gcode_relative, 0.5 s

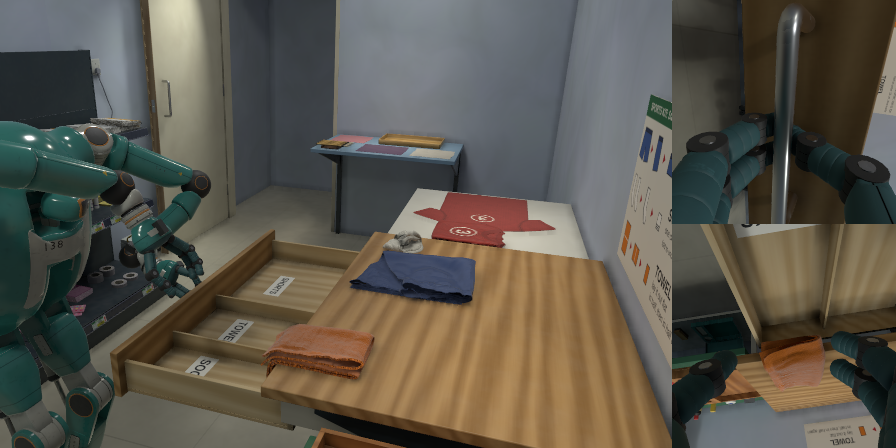R 544 -110 978, 58 3 -81, 7 99 8, 70, tips 0 -44 146, 12 43 147, -12 43 147. L 390 213 775, 94 1 -34, 34 -1 94, 0, tips 0 5 144, 12 -2 145, -12 -2 145. Base. Camera 1145 -1020 1476, -27 91 -33, 96 29 3

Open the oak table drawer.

T1 G91 G1 X15.4 Y1.5 Z-16.7 A14.8 B-3.5 C-12.8 S84.3
T2 G91 G1 X4.1 Y1.9 Z0.2 A0.0 B0.0 C0.0 S17.7
T2 M100 (thumb) 0.0 23.0 3.1
T2 M100 (index) 0.0 -21.9 2.7
T2 M100 (middle) 0.0 -21.9 2.6
M100 (base) -0.4 -0.1 0.0
